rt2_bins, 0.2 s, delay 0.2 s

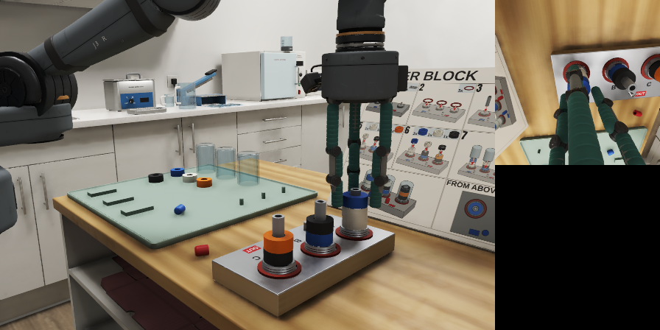R 533 -355 91, 0 -1 -100, -77 -64 0, 45. Base. Camera 40 -687 267, 64 74 -22, 75 -66 -2

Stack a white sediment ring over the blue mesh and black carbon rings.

0 128 130 138 128 128 128 159 128 128 128
